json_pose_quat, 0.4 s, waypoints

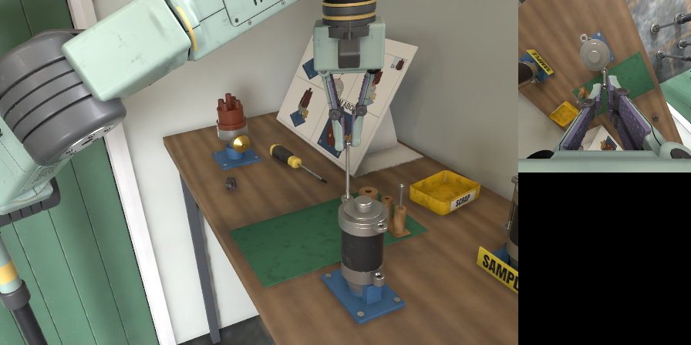R 706 -178 247, 0 0 -100, -90 43 0, 8. Base. Camera 457 -702 497, 20 86 -47, 96 -27 -9
{"arm": {"position": [0.706, -0.178, 0.247], "rotation": [0.001, 0.535, -0.845, -0.001], "gripper": 0.008}, "base": [0.000, 0.000, 0.000]}

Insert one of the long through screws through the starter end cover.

{"arm": {"position": [0.706, -0.178, 0.206], "gripper": 0.000}}
